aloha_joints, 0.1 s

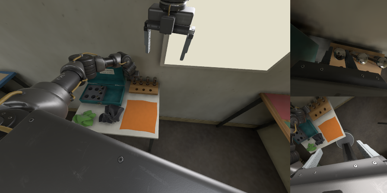R joints 152 -15 -130 85 -27 62 -154, 450 75 533, 0 0 -100, 0 -100 0, 110. L joints 69 30 -90 59 -51 -26 125, 698 339 83, 41 10 -91, 25 -97 0, 37. Torso joints 876. Base. Head 20 55. Camera 118 25 741, 54 20 -82, 34 -94 0
[1.209, 0.531, -1.567, 1.034, -0.895, -0.445, 2.186, 0.34, 2.646, -0.268, -2.271, 1.491, -0.476, 1.085, -2.688, 1.00, 0.876, 0.000, 0.000, 0.000, 0.348, 0.959]

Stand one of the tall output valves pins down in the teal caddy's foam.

[1.209, 0.531, -1.567, 1.032, -0.894, -0.445, 2.185, 0.31, 2.645, -0.267, -2.272, 1.491, -0.476, 1.085, -2.689, 1.00, 0.876, 0.000, 0.000, 0.000, 0.350, 0.958]
